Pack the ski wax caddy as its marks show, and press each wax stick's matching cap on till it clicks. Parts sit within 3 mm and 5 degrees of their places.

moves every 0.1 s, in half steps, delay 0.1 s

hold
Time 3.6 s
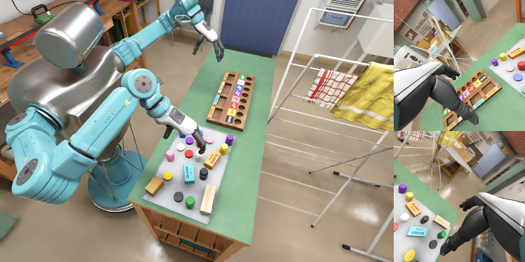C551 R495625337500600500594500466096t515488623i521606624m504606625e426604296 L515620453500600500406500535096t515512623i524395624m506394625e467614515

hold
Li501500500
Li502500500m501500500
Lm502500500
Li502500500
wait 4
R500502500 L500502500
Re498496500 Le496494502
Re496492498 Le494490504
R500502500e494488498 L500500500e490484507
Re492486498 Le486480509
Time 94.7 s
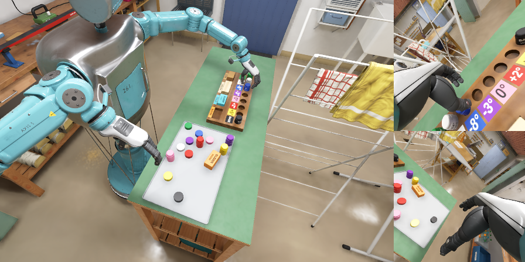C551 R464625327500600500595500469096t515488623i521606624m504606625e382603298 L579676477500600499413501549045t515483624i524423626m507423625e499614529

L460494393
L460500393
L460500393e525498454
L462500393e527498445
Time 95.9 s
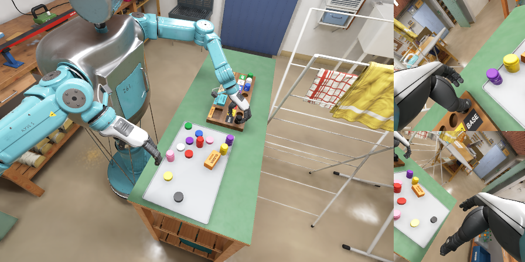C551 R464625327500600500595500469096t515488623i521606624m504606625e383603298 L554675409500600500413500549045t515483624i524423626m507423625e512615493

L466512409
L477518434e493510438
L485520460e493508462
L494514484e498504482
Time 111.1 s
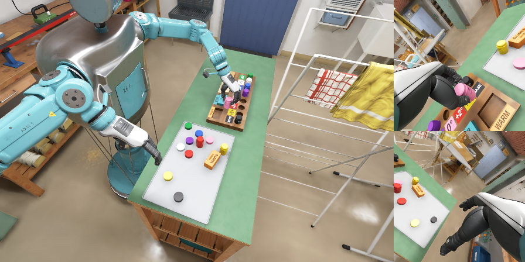C551 R464625327500600500595500469096t515488623i521606624m504606625e382603298 L550668438499600500416499554027t515475624i524433625m505433625e503623519

L577502577500496498500
L577508577500496500500
L577516577500496500500
L567534569500496500500
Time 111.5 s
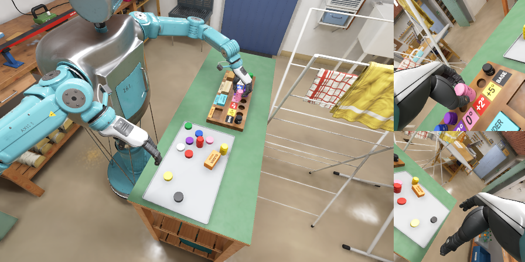C551 R464625327500600500595500469096t515488623i521606624m504606625e382603298 L566670454499600500415499552027t515475624i524433625m505433625e500622524

L555552555500494498500e500510498
L539558537
L518550520500496500500
L506532506500498500500
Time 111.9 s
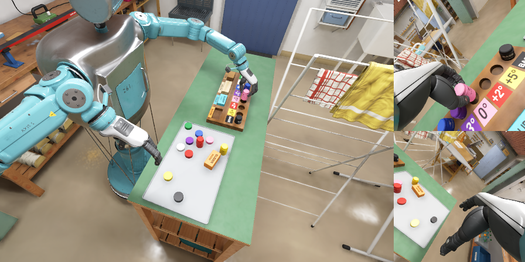C551 R464625327500600500595500469096t515488623i521606624m504606625e382603298 L575680463500600500413500550027t515475624i524433625m505433625e500624523

hold
hold
L498500500
hold
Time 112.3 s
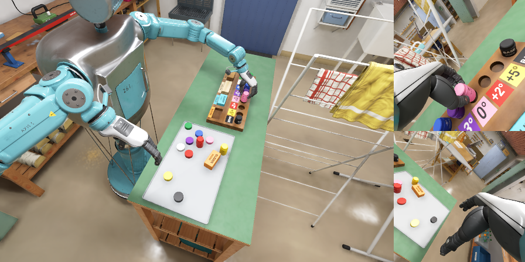C551 R464625327500600500595500469096t515488623i521606624m504606625e382603298 L575682463500600500413500549027t515475624i524433625m505433625e500626523

hold
L498504500
L498508502500500498500
L498510502
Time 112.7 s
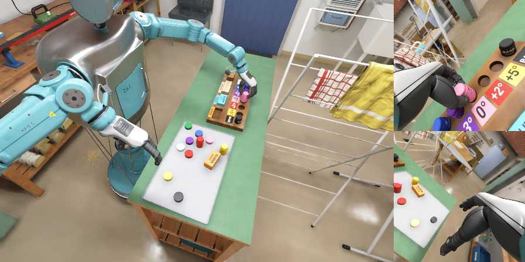C551 R464625327500600500595500469096t515488623i521606624m504606625e382603298 L575683463500600500413500549027t515475624i524433625m505433625e500626523

L500510500
L500510498
L500510498
L500510500
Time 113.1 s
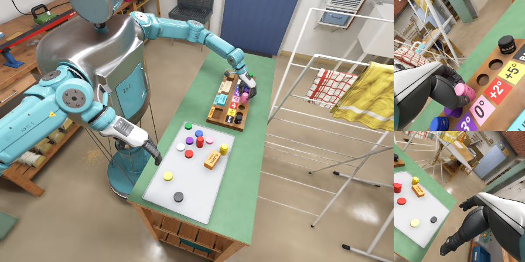C551 R464625327500600500595500469096t515488623i521606624m504606625e382603298 L575685463501600500413501549027t515475624i524433625m505433625e500627523

L500510502
L500510502
L500510500
L500510500
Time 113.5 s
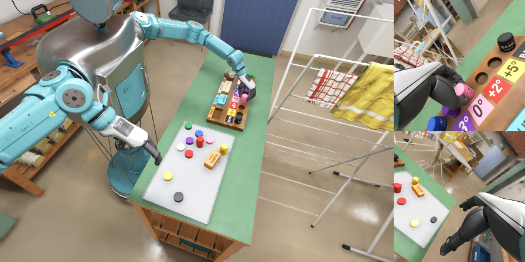C551 R464625327500600500595500469096t515488623i521606624m504606625e382603298 L575688463500600500413500549027t515475624i524433625m505433625e500628523

L500510500
hold
hold
hold
Lt501487497i499507498m500506498
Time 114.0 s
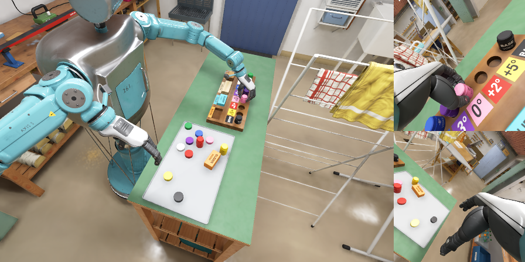C551 R464625327500600500595500469096t515488623i521606624m504606625e382603298 L575689463501600500413501549029t516477624i524432626m505432625e499629522

L500502500t501500500i500500501m500501500
Lt500501500i500499500m500499500
Lt500501500i500498500m500498500
Lt500501500i500498500m500498500
Lt500502500i500497500m500497500
Lt500505500i500495500m500494500
Lt500504500m501495500
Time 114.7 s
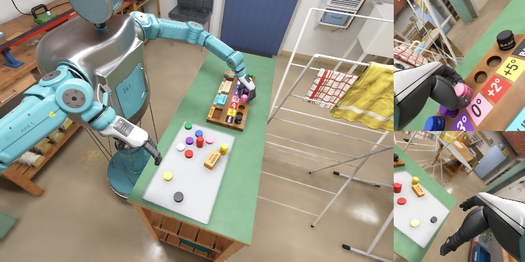C551 R464625327500600500595500469096t515488623i521606624m504606625e382603298 L575689463500600500413500549034t515478624i524429626m505429625e500629522

L500498500m501497500
L500496498i499498500m501498500
L498484498t500502500i499497500m500498500
L494468494
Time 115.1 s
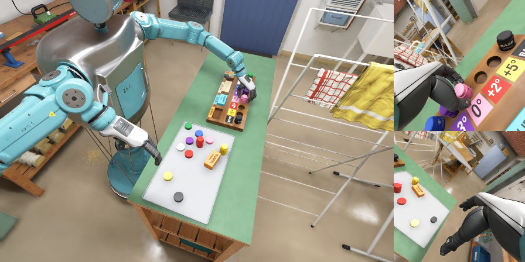C551 R464625327500600500595500469096t515488623i521606624m504606625e382603298 L575688463500600500413500549042t515482624i524425626m506425625e500629522

L482452478
L467444459
L451452439
L441466425e510490488
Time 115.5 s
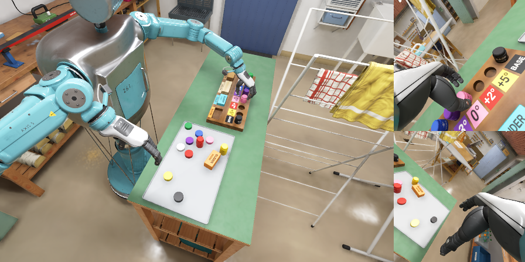C551 R464625327500600500595500469096t515488623i521606624m504606625e382603298 L570678457501600500413501549045t515483624i524423626m506423625e500626524

L432484417
L430494417
L430500417
L432500417
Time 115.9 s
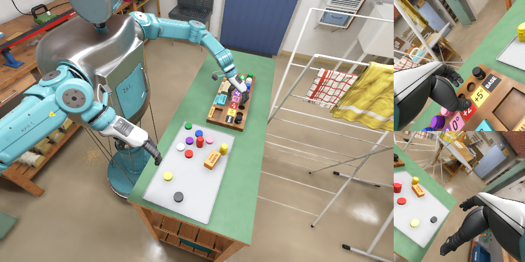C551 R464625327500600500595500469096t515488623i521606624m504606625e382603298 L555675440501600500413501549045t515483624i524423626m506423625e502626519

L432500417
L430500415e519510442
L430500415
L432500417
